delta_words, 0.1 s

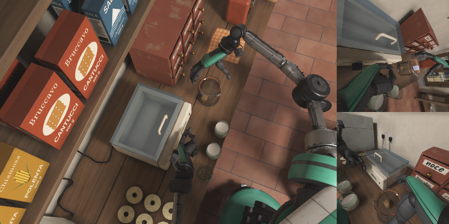R 78 1152 564, 3 88 -47, -100 -1 -9, 96, tips 14 -25 116, 21 119 116, 4 119 118, -12 120 114, -27 113 96. L 29 1162 328, 75 20 63, 62 -55 -56, 0, tips 33 -78 95, 29 -110 121, 5 -41 64, -10 -37 59, -22 -37 55. Camera 1305, -8 93 35, 100 8 0

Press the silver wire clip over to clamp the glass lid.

R right 10 up 47 near 6t501500500i500500500m500500500r500500500l499503497 L right 0t501499500i501500500m500500500r500500500l500500501
